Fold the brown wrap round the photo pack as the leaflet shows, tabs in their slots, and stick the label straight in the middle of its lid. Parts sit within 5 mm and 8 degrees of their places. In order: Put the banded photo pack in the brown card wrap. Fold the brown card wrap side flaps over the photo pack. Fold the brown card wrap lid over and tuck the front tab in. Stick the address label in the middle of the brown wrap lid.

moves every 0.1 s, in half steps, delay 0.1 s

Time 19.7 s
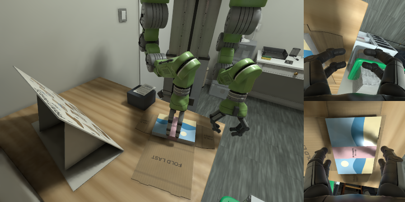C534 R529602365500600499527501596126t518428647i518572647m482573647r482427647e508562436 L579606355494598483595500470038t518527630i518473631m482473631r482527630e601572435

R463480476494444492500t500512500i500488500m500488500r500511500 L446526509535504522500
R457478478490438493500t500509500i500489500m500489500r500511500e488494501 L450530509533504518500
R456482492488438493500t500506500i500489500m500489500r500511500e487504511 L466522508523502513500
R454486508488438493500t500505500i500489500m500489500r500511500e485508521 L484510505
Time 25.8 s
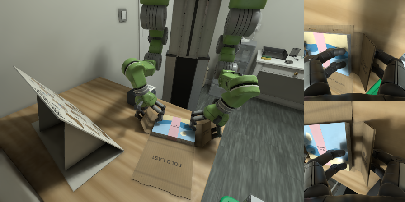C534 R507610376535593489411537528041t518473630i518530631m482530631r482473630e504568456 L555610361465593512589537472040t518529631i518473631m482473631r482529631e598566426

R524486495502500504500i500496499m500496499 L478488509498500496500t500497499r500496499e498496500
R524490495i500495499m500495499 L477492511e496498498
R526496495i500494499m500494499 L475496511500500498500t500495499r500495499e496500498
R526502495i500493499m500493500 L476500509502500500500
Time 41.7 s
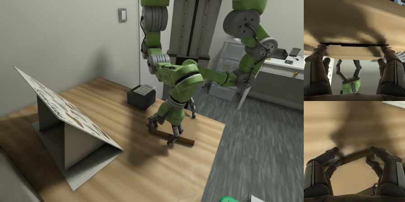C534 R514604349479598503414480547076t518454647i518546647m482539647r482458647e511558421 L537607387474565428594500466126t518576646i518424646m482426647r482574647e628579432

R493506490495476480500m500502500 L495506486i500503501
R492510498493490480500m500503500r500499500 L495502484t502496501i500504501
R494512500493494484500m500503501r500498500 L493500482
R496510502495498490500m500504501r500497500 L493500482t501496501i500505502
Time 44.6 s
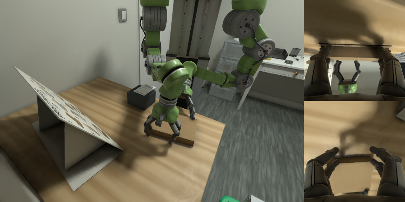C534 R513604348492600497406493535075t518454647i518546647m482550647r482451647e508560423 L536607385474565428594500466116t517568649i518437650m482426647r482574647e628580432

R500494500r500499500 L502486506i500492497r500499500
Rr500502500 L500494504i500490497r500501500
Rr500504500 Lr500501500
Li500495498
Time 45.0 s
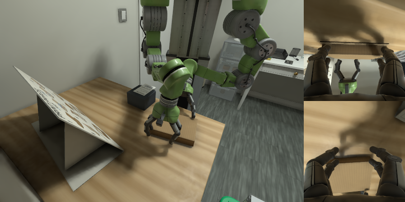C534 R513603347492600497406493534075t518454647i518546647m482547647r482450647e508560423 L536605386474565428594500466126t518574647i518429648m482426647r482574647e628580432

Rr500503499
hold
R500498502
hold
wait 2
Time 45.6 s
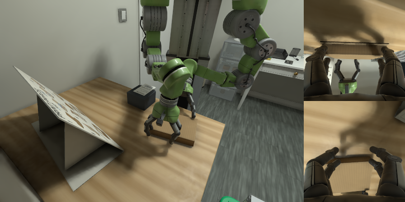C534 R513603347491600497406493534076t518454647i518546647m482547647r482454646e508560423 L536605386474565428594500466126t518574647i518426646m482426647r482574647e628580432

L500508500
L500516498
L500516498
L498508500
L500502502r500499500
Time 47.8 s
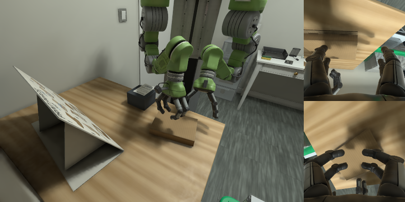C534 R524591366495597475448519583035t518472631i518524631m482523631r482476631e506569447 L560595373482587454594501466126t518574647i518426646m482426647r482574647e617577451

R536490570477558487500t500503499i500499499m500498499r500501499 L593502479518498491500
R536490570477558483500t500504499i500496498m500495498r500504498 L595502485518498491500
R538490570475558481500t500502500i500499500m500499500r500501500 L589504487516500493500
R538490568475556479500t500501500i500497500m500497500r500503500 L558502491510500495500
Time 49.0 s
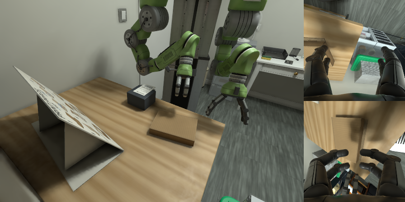C534 R537586390489587451520550584024t518480631i518520631m482520631r482480631e495576460 L584595369488594468594500467126t518574647i518426646m482426647r482574647e605573455

B492493484
B484486467
B476480452
B470475440
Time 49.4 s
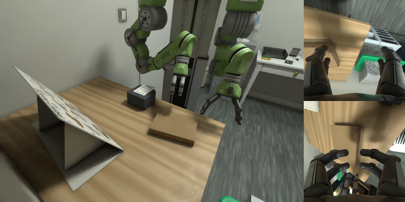C534 R528587398485587453527549583024t518480631i518520631m482520631r482480631e491576472 L573596373485594469591501459126t518574647i518426646m482426647r482574647e600573458

R497498506498500500500 B466472432
B465471430
B467473434
B472476443
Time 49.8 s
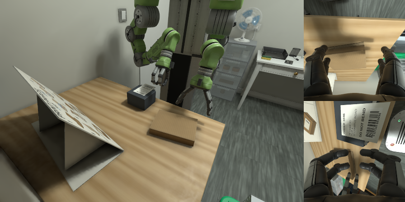C534 R507586423476586456542550575024t518480631i518520631m482520631r482480631e486576501 L547595389480594472582500442126t518574647i518426646m482426647r482574647e591573466

B478481455
B486488471
B494495488
hold
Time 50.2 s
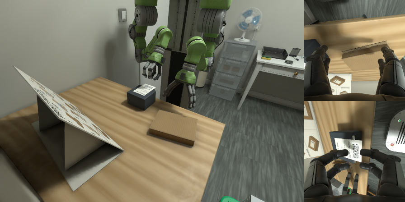C534 R500586436472586458549551571024t518480631i518520631m482520631r482480631e486576515 L536595398478594474576500435126t518574647i518426646m482426647r482574647e587573470

hold
R499500498
hold
hold
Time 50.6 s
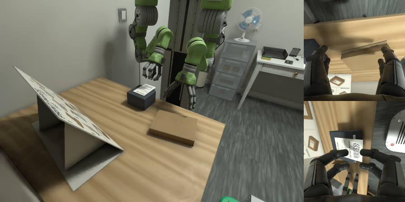C534 R501586434472587459549550571024t518480631i518520631m482520631r482480631e486576515 L537596397477594475576501435126t518574647i518426646m482426647r482574647e587573470

hold
hold
hold
R501516497
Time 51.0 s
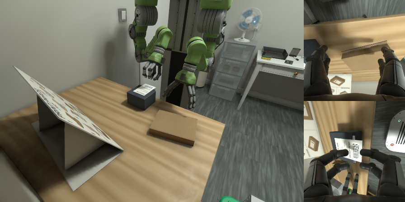C534 R500586435472586458549550571024t518480631i518520631m482520631r482480631e486576515 L537595397477594474576500435126t518574647i518426646m482426647r482574647e587573470

R500534496
R500542496
R500540496500498500500
R498534495
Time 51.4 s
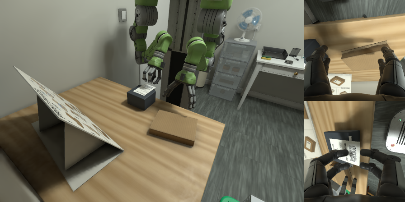C534 R501594434472586458549550572024t518480631i518520631m482520631r482480631e486581516 L537595397477594474576500435126t518574647i518426646m482426647r482574647e587573470

R495526494
R489514485
R483504477
R485492476
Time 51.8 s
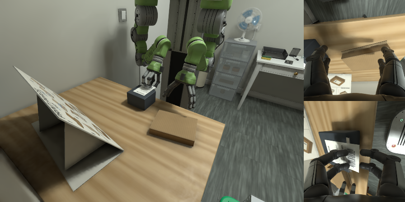C534 R498598430472587458548550572024t518480631i518520631m482520631r482480631e487584515 L537595397477594474576500435126t518574647i518426646m482426647r482574647e587573470

R488482483
R493478490
R494478492
R495478494
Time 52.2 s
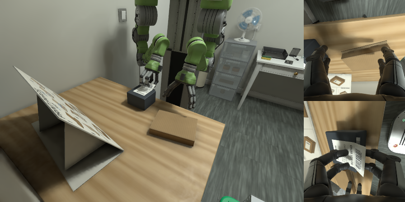C534 R497594427472587458548550572024t518480631i518520631m482520631r482480631e489583512 L537595397477594474576500435126t518574647i518426646m482426647r482574647e587573470

R495480494
hold
hold
R500498500
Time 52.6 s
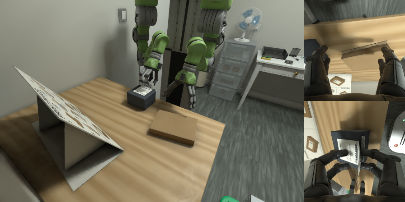C534 R496591426472587458548550572024t518480631i518520631m482520631r482480631e490582511 L537595397477594474576500435126t518574647i518426646m482426647r482574647e587573470

hold
hold
R502500504t500503500i500497500m500497500r500503500
R502502505t500505500i500495500m500495500r500505500
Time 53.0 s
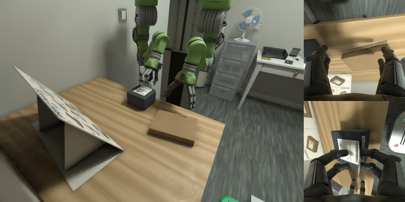C534 R496591427472587458548550572023t518481631i518520631m482520631r482481631e490581511 L537595397477594474576500435126t518574647i518426646m482426647r482574647e587573470

R502502505t500505500i500495500m500495500
R502502505t500504500i500495500m500495500r500505500
R502500505t500503500i500495500m500495500r500505500
R502502505t500503500i500495500m500495500r500505500
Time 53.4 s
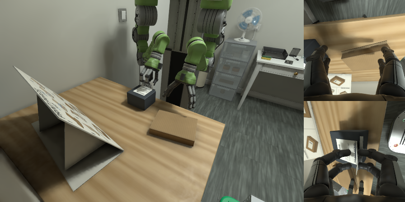C534 R497592428472586458548550572011t518486631i518514631m482514631r482487631e489581512 L537595397477594474576500435126t518574647i518426646m482426647r482574647e587573470

R504502505t500503500i500495500m500495500r500505500
R504502505t500504500i500495500m500495500r500505500
R502500505t500504500i500495500m500495500r500505500
R502500504t500504500i500495500m500495500r500505500
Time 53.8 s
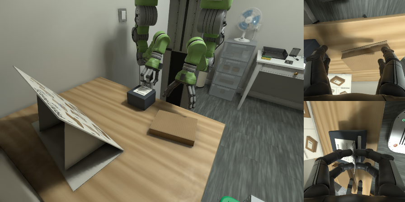C534 R497592429472586458548550572002t518491631i518508631m482508631r482492631e489582512 L537595397477594474576501435126t518574647i518426646m482426647r482574647e587573470

Rt500505500i500496500
R500498500t500501498i500497498m500497498r500503498
R496488495t500504496i500492494m500492494r500508494
R493474490t500507493i500486490m500486490r500514490
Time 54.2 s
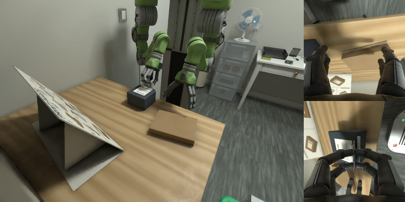C534 R497591428472587458548550572000t518492631i518506631m482506631r482494631e489581512 L537595397477594474576500435126t518574647i518426646m482426647r482574647e587573470

R487460482t500509494i500485490m500485490r500515490
R480454472t500508495i500487492
R475446465
R475444463
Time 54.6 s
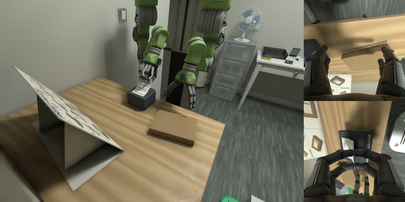C534 R494582423472587459548550572000t518493630i518505630m482506630r482494630e492576505 L537595397477594474576500435126t518574647i518426646m482426647r482574647e587573470

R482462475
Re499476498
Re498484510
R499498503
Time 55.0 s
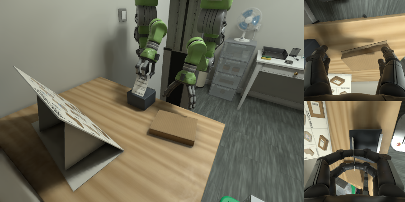C534 R491577420472587459548550572000t518493630i518505630m482506630r482494630e493572503 L537595397477594474576501435126t518574647i518426646m482426647r482574647e587573470

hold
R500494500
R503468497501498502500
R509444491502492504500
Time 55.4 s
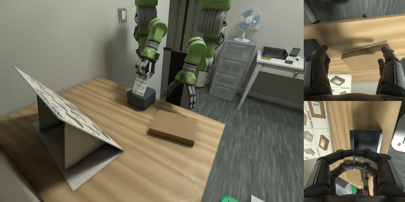C534 R491574419472587458548550572000t518493630i518505630m482506630r482494630e493570502 L536595397477594474576500435126t518574647i518426646m482426647r482574647e587573470

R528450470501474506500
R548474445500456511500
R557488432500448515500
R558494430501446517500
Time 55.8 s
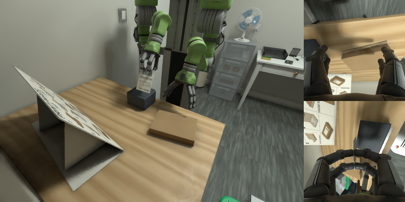C534 R500567410477585453524552582000t518493630i518505630m482506630r482494630e496565493 L537595397477594474576500435126t518574647i518426646m482426647r482574647e587573470

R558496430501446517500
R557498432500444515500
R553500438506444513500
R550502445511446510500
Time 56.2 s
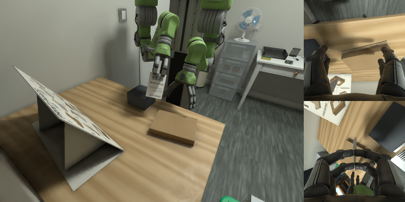C534 R512567396487585449485549586000t518493630i518505630m482506630r482494630e500564482 L537595397477594474576500435126t518574647i518426646m482426647r482574647e587573470

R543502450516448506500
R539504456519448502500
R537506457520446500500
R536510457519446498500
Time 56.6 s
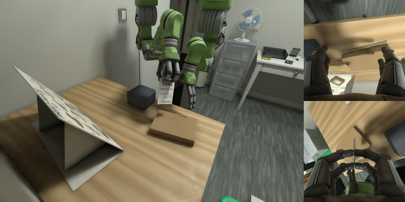C534 R521568386501591459451536580000t518493630i518505630m482506630r482494630e502557471 L537595397477594474576500435126t518574647i518426646m482426647r482574647e587573470

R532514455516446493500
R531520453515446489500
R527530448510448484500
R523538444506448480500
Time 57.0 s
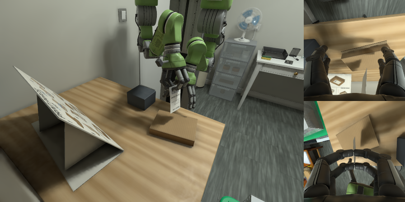C534 R529573376519595474426531560000t518493630i518505630m482506630r482494630e502551458 L537595397477594474576500435126t518574647i518426646m482426647r482574647e587573470

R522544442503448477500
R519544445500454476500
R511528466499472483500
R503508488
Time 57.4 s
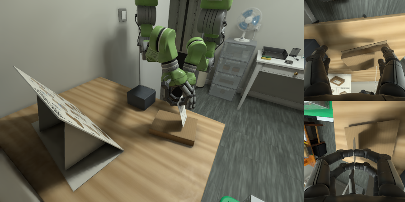C534 R533581366539591486416541537000t518493630i518505630m482506630r482494630e500550447 L537596397477594474576501435126t518574647i518426646m482426647r482574647e587573470

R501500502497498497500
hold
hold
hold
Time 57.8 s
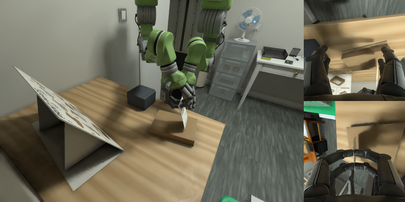C534 R533581366540591485417542535000t518493630i518505630m482506630r482494630e499550447 L537595397477594474576501435126t518574647i518426646m482426647r482574647e587573470

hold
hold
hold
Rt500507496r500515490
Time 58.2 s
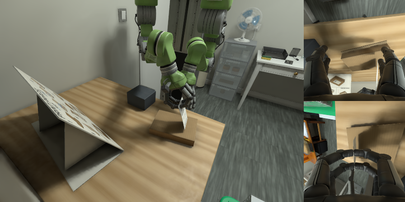C534 R533581365540591485417542535000t518493630i518505630m482506630r482494630e499550447 L537595397477594474576501435126t518574647i518426646m482426647r482574647e587573470

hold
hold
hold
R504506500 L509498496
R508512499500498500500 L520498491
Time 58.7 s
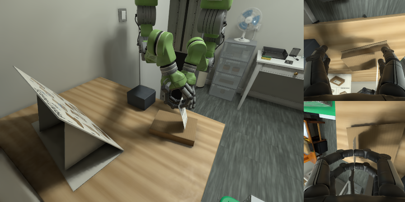C534 R534582365540591485417542535000t518493630i518505630m482506630r482494630e499551447 L537595397477594475576501435126t518574647i518426646m482426647r482574647e587573470

R507516501 L526498486
R499498503500500500500 L499498503
hold
hold
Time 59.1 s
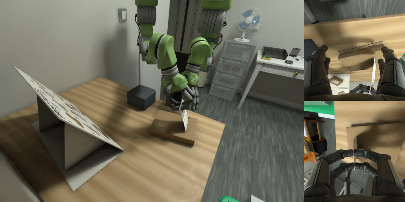C534 R534583365540591486416542535000t518493630i518505630m482506630r482494630e500551446 L538595396477594475576501435126t518574647i518426646m482426647r482574647e586573471

hold
hold
R499500503499500498500
R497506503496500491500
R495510504493500484500
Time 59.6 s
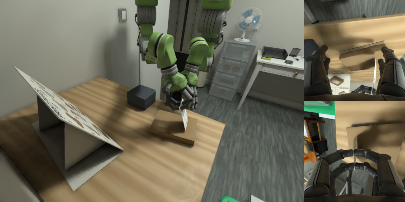C534 R534583365542590485417544535000t518493630i518505630m482506630r482494630e499552447 L539595396477594474576501435126t518574647i518426646m482426647r482574647e586573471

R495508504494500487500
hold
R499498503499500498500
hold
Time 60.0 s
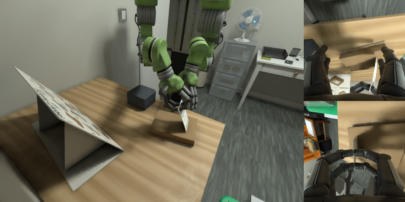C534 R534585365547587483420550534000t518493630i518505630m482506630r482494630e497555449 L538595396477594474576501435126t518574647i518426646m482426647r482574647e586573471

L501500502
hold
R499504503
R497508503
R490514507501500502500
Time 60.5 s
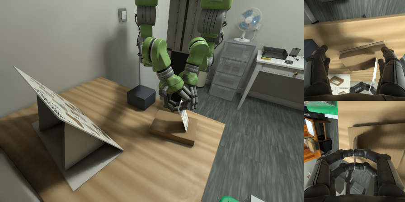C534 R534585365547586483420550534000t518493630i518505630m482506630r482494630e497555449 L539595396477594474576501435126t518574647i518426646m482426647r482574647e586573471

R480518509500500504500
R471530513501500506500
R467538515503500507500
R469542514504500509500
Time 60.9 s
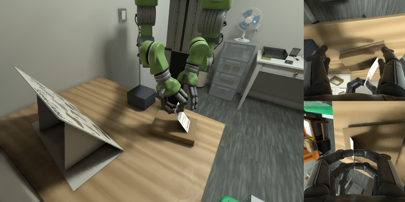C534 R529590367545588484419547534000t518493630i518505630m482506630r482494630e495558451 L539595396477594474576501435126t518574647i518426646m482426647r482574647e586573471

R475540512504500509500
R480536509
R488530508
R494518505
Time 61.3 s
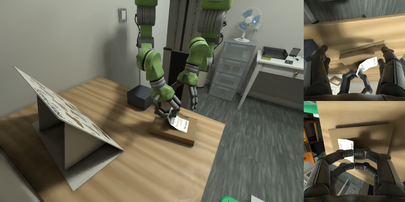C534 R524599369540590486417543535000t518493630i518505630m482506630r482494630e495561453 L539595396477594474576501435126t518574647i518426646m482426647r482574647e586573471

hold
hold
hold
R513496499501498508500t500504498i500493496m500492496r500508495
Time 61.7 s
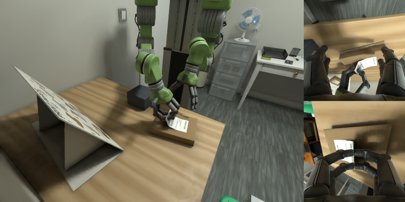C534 R523600369540590486417543535000t518493630i518505630m482506630r482494630e494561453 L539595396477594474576501435126t518574647i518426646m482426647r482574647e586573471

R522494495506498517500t500501500i500499500m500499500r500501500
R520498495508498527500t500499500i500501500m500501500r500499500
R510504498510498533500t500498500i500502500m500502500r500498500
R503510501512498536500t500497499i500502499m500502499r500498499
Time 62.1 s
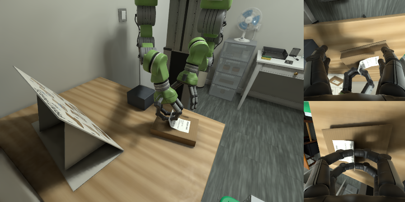C534 R526601368527596490411529535000t518492631i518506631m482507631r482493631e500556448 L539595396477594474576501435126t518574647i518426646m482426647r482574647e586573471

R497514503512498536500t500497500i500503500m500503500r500497500
R495516504512498536500t500492500i500510500m500510500r500491500
R494516505514498535500t500487500i500515500m500518500r500486500
R494520505514498535500t500488500i500514500m500521501r500486500
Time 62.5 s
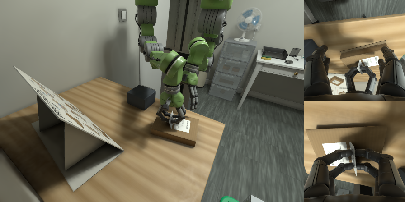C534 R525604368502600499406502535010t518486630i518512630m482512629r482488630e507548442 L539595396477594474576500435126t518574647i518426646m482426647r482574647e586573471

R495518504511496534500m500518500
R498508505506498524500t500497502m500512500
Rt500498501
Rt500497502r500497502
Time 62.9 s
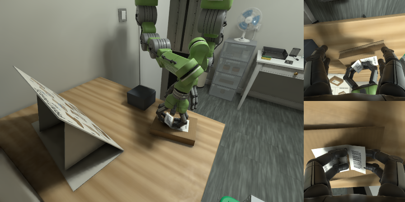C534 R524606369482598506408481534029t518478629i518523630m482528630r482478629e512544439 L539595396477594474576501435126t518574647i518426646m482426647r482574647e586573471

Rm500504501r500497502
Rt500494502i500504500m500505501r500493502
R495502502t500492502m500506501r500491502
R493504503501498497500t500492502i500504500m500499500r500491502
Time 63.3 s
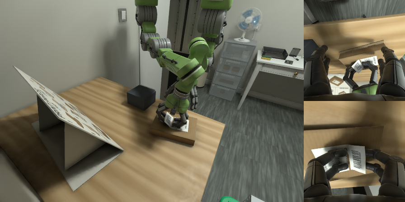C534 R523606369482598506408481534033t518476630i518525630m482532630r482476630e512544439 L538595396477594474576501435126t518574647i518426646m482426647r482574647e586573471

R491504504t500493502m500495500r500492502
R491504504499500498500t500494502
Rr500495502
hold
